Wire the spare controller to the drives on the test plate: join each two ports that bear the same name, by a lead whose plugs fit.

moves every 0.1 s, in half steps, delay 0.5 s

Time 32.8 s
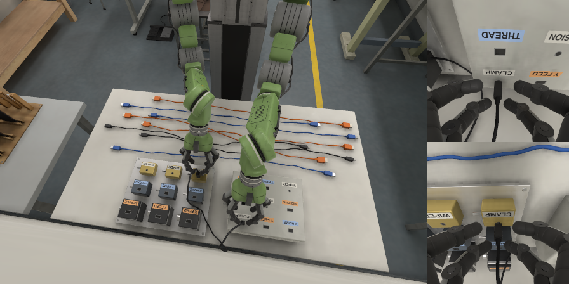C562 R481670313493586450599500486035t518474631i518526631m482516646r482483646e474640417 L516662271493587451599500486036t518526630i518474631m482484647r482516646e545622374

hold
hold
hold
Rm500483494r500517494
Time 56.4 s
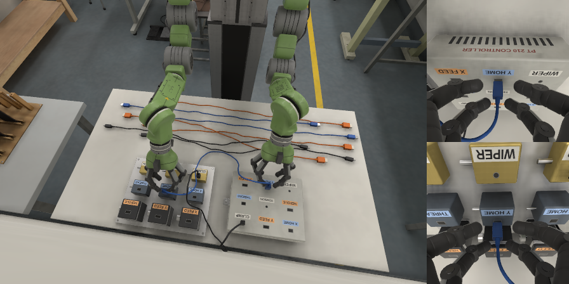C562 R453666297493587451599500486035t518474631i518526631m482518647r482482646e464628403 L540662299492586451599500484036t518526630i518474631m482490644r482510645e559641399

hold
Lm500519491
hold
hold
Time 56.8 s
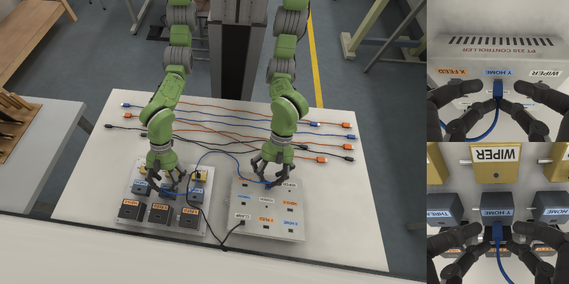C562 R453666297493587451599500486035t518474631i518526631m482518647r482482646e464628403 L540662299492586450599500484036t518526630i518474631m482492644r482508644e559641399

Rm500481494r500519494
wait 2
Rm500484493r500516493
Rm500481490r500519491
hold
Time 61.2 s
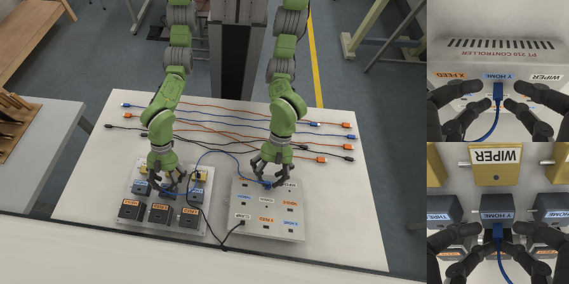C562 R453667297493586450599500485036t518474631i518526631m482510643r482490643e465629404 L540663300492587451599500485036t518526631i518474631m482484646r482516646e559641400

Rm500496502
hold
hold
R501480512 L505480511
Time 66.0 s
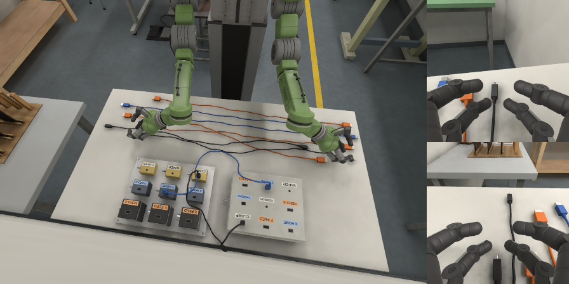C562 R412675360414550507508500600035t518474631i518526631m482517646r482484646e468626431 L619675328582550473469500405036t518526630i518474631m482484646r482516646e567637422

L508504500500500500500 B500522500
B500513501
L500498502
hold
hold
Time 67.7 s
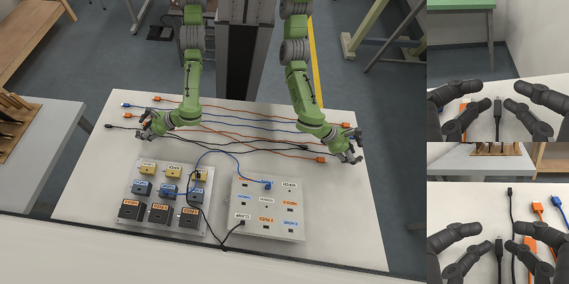C562 R420675358414550506507500600035t518474631i518526631m482517646r482484646e476626429 L627675327582550473469500405036t518526630i518474631m482484646r482516646e575637421

L500500502
R500500502
hold
hold
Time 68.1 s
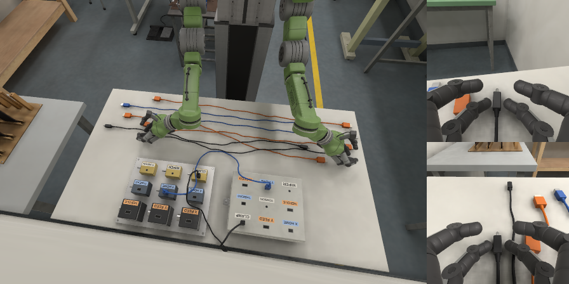C562 R419681359414550507508500600035t518474631i518526631m482517646r482484646e476628429 L626680327582550473469500405036t518526630i518474631m482484646r482516646e574638420

Lm500508500r500490499
Lm500517494r500483494
hold
Lm500523488r500478488
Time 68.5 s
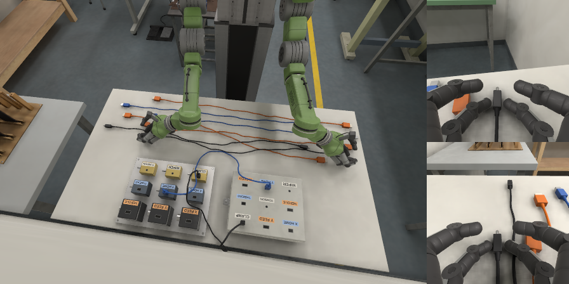C562 R419682359414550506507500600035t518474631i518526631m482517646r482484646e476629429 L626681327582550473469500405036t518526630i518474631m482484646r482516646e574639420

Lr500476487
hold
hold
hold
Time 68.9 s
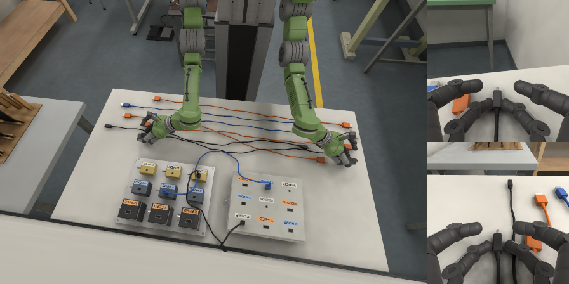C562 R419682359414550506507500600035t518474631i518526631m482517646r482484646e476629429 L626681327582550473469500405036t518526630i518474631m482487647r482512646e574639420

hold
Rm500482494r500517494
hold
Rm500483494r500516494
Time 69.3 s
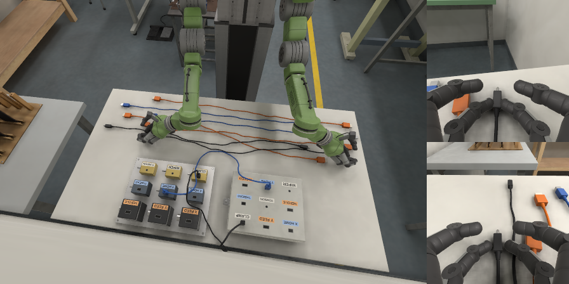C562 R419682359414550506507500600035t518474631i518526631m482517646r482484646e476629429 L626681327582550473469500405036t518526630i518474631m482488646r482511645e574639420

Rm500477489r500523489
hold
hold
hold
hold
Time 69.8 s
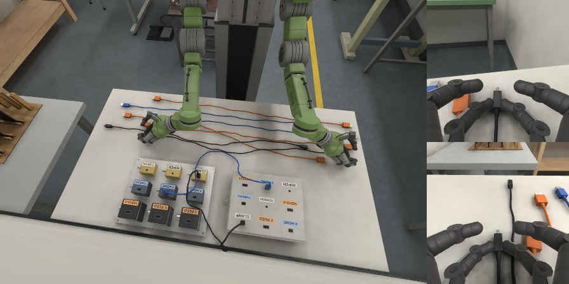C562 R419682359414550506507500600035t518475631i518526631m482512645r482488645e476629429 L626681327582550473469500405036t518526630i518474631m482488646r482511645e574639420

hold
R502478500498502498500 L496478501498498502500
R504458499493506495500 L492456500495494507500
R505442497488512491500 L489440498491488514500
R507436494482516486500 L489434496488482519500
R506430490480520482500 L486428493487478524500
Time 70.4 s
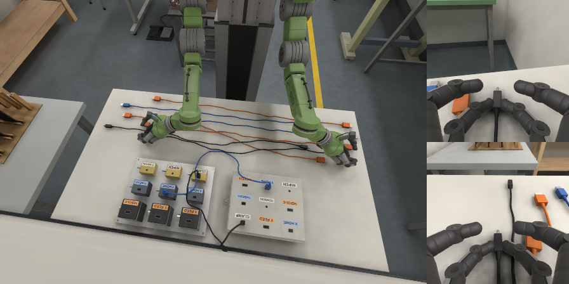C562 R419682359414550506507500600036t518474631i518526631m482512645r482488645e476629429 L626681327582550473469500405036t518526630i518474631m482488646r482511645e574639420

R506428490477522481500e494480483 L484426491485476526500
R509428488475524481500e493488479 L479426490483476526500
R509428486475524481500e492488473 L477428489484476528500
R509428486477524481500e491484469 L475428487484476528500
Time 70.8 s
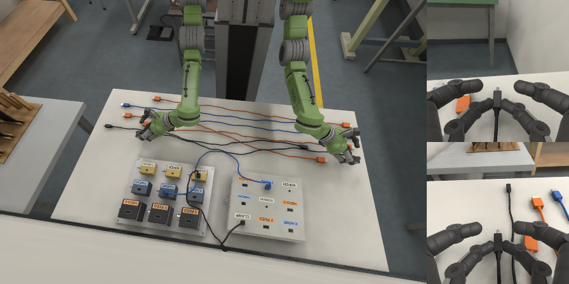C562 R421673358417555508514506599036t518474631i518526631m482512645r482488645e476625429 L624672326580555476475494403036t518526630i518474631m482488646r482511645e574635418

R512432483477522481500e490480465 L473432488485476526500
R514432480477522481500e490478465 L470434486485476526500
R514434480477524481500e490470463 L468436485486476528500e501474475
R517438478477524481500 L464438486484476528500
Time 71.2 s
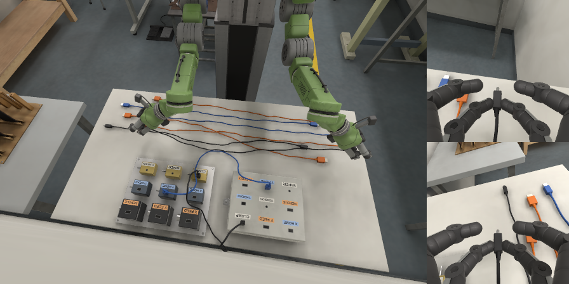C562 R423658355427568510531520593036t518474631i518526631m482512645r482488645e474621425 L620657324572567481494479402036t518526630i518474631m482488646r482511645e575628410

R521440475477522481500 L459440483486476528500
R522440472475522481500 L457444481486476528500
R526444469475522481500 L453450482484476528500
R531450466475522481500 L447456481483476526500
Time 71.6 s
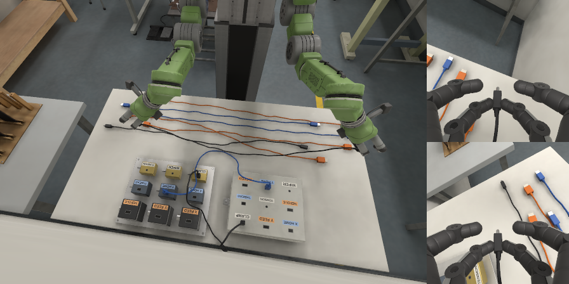C562 R426644351439579508550529582036t518474631i518526631m482512645r482488645e473616418 L614643321560578485517469406036t518526630i518474631m482488646r482511645e575620402

R536456461475522481500 L442460478485476526500
R540466458477522481500 L440468479486478528500
R543474455477522481500 L437474477484478528500e491474479
R545482453475522479500e502492471 L433480476484476528500e491476486
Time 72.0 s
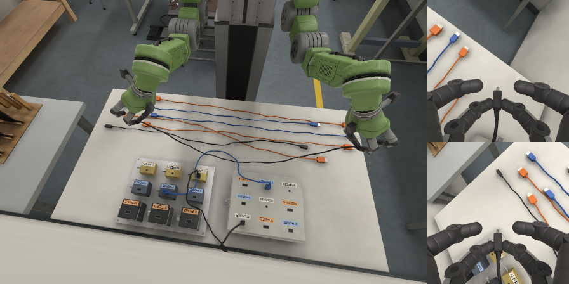C562 R431631344452588503567534566036t518474631i518526631m482512645r482488645e471607412 L604631317546588485540464415036t518526630i518474631m482488646r482511645e575611394

R546490451475522479500e502500473 L431484477483476526500e489486486
R544506451475522481500e503514477 L431490477483476526500e488494491
R541524454475522481500 L431498475484478528500
R531544464475522481500 L430504473482478529500
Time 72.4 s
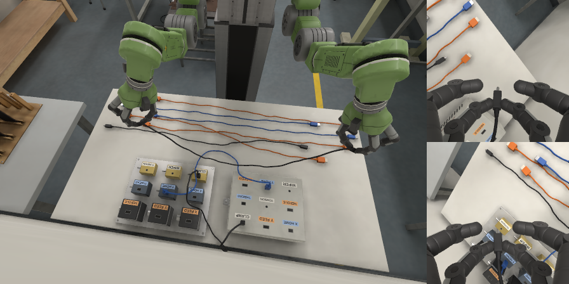C562 R438624336463593495580534550036t518474631i518526631m482512645r482488645e471603407 L593624312533593482558465427036t518526630i518474631m482488646r482511645e574606390

R522564479475522481500 L435518474484476528500
R512576491473522481500 L446540479484476528500
R507576496473522480500e495586534 L458558487483476526500e498542498
R506578501475522479500 L472572494483476526500
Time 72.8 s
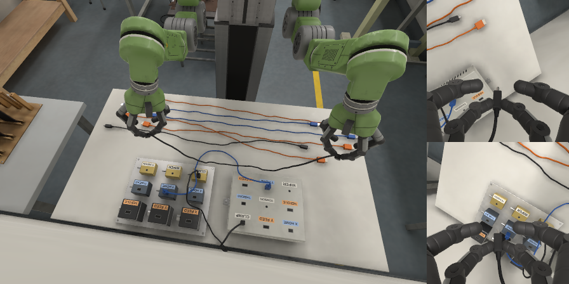C562 R449623324477596482592528527036t518474631i518526631m482512645r482488645e471605400 L576621305516595474579472445036t518526630i518474631m482488646r482511645e570603387

R507576503475522481500 L483578498482476529500
R507584503477522481500 L494588501481478527500
R506588501480520482500 L496592501485480524500
R504582499486512491500 L498586500491488514500
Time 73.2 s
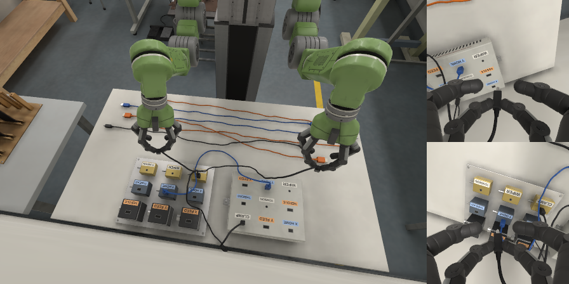C562 R454635318485594470598519509036t518474631i518526631m482512645r482488645e471619401 L564626300504594466590482460036t518526630i518474631m482488646r482511645e568610385

R500572500493504497500 L498574502
R500554502 L500556502
R499538504 L500540502
R500520502 L500522502
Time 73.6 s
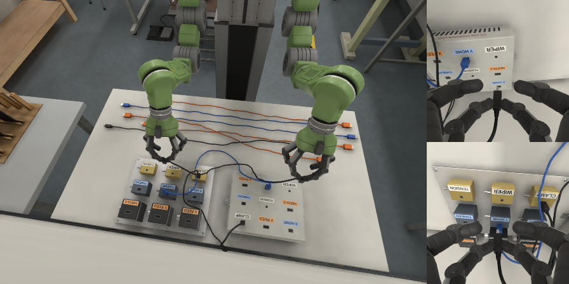C562 R455652318492589455599504491036t518474631i518526631m482512645r482488645e471635412 L559643298493589455598497478036t518526630i518474631m482488646r482511645e570626393

R500510502 L501510504
R500502502 L501504504
hold
hold
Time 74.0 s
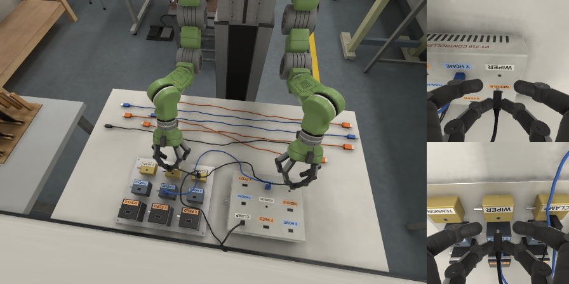C562 R456669317493587450599499485036t518474631i518526631m482512645r482488645e472643420 L558660298490587451599502483036t518526630i518474631m482488646r482511645e571636399

hold
hold
hold
hold
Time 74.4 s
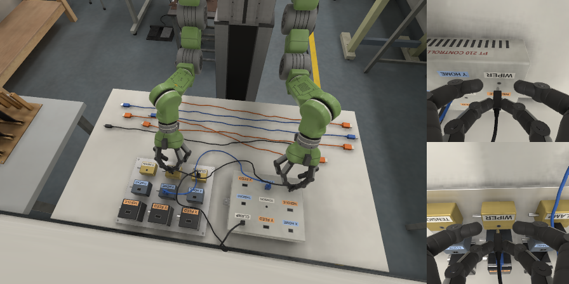C562 R456671317493587450599499485036t518474631i518526631m482512645r482488645e472644420 L558663298490587451599502483036t518526630i518474631m482488646r482511645e571637400

R500500502
R502502502 L502502502498500502500
R504504501500502500500 L504506499499500504500
R502506502 L504506501
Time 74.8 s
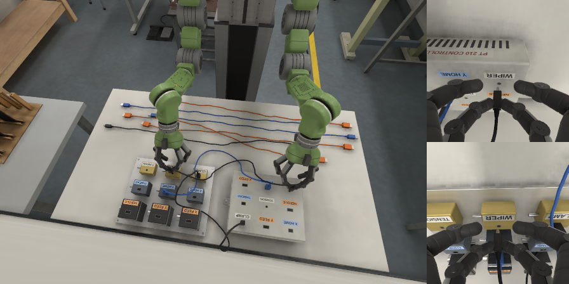C562 R456671317493587450599499486036t518474631i518526631m482512645r482488645e472644420 L558663298490587451599502483036t518526630i518474631m482488646r482511645e571637400

R502504502 L502504502
R500504502 L500504502
R500504502 L498504502
R500506502 L498506502
R500506502 L498506502
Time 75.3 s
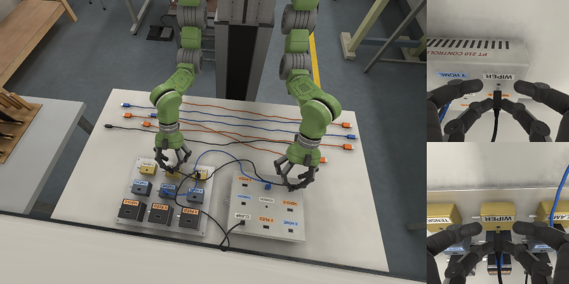C562 R456672317493587450599499485036t518474631i518526631m482512645r482488645e472644420 L559663298489586451599503483036t518526630i518474631m482488646r482511645e572637400

R500508502 L500508502
R500510500 L500510500
R500514500 L500514500
R500516500 L500518500
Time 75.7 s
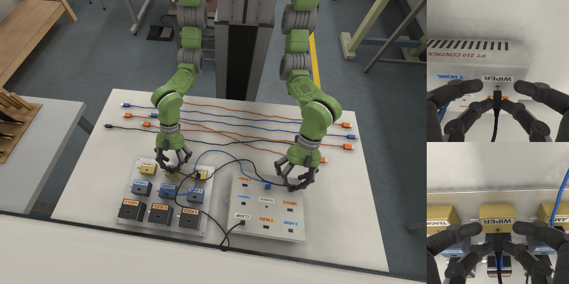C562 R456673317493587450599499485036t518474631i518526631m482512645r482488645e472644420 L559665297488586451599504483036t518526630i518474631m482488646r482511645e572637401

R500516500 L500516500
R500512500
R500504500 L500506500
R500498502 L500498502
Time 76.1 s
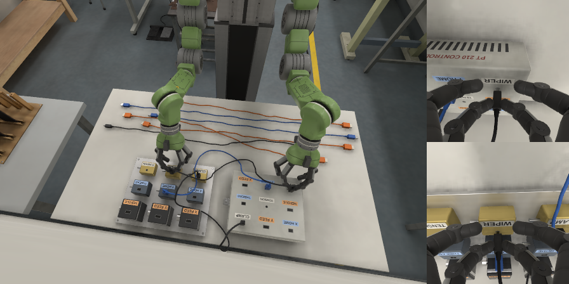C562 R456674317493586450599499485036t518474631i518526631m482511645r482488645e472645421 L559665297488586450599504483036t518526630i518474631m482488646r482511645e572638401

R500496502
L500498502
hold
hold
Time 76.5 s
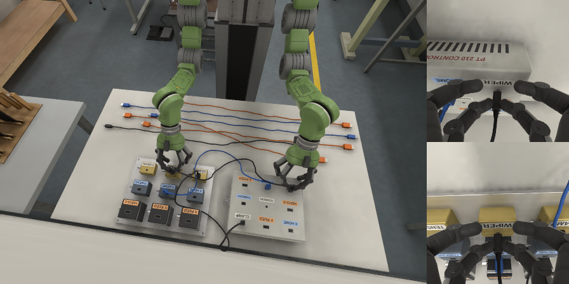C562 R456675317493586449599499485036t518474631i518526631m482511645r482488645e472645421 L559666297488586450599504483036t518526630i518474631m482487646r482510645e572638401

hold
hold
Lm500495500r500510500
Lm500492500r500513499
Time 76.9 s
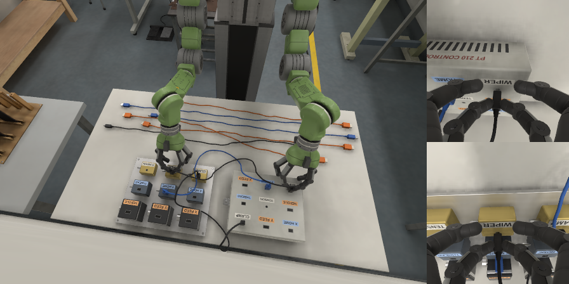C562 R456675317493587450599499485036t518474631i518526631m482511645r482488645e472645421 L559666297488586450599504483036t518526630i518474631m482487646r482510645e572638401

Lm500490499r500512497
Lm500494500r500507500
Lm500501501r500499502
Lm500504501r500495503
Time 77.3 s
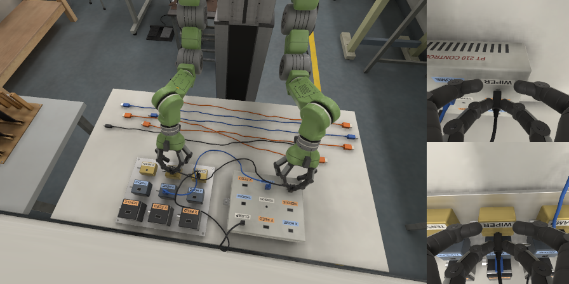C562 R456675317493587451599499485035t518474631i518526631m482511645r482488645e472645421 L559666298488586451599504483036t518526630i518474631m482487646r482510645e572638401

Lm500505501
Lr500496501
Lr500498501
hold
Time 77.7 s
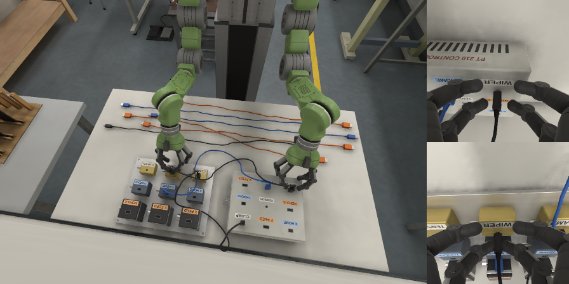C562 R456675317493587451599499485035t518474631i518526631m482511645r482488645e472645421 L559666298488586451599504483036t518526630i518474631m482479646r482522644e572638401

hold
hold
Rm500498498r500502498
Rm500510500r500490500
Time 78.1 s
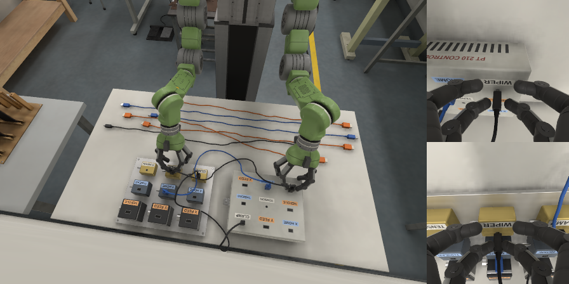C562 R456675317493587451599499485035t518474631i518526631m482511645r482488645e472645421 L559666298488586451599504483036t518526631i518474631m482483647r482517646e572638401

Rm500514499r500486499
Rm500514499r500486499
Rm500502501r500499501
Rm500494502r500506502
Rm500492502r500508502
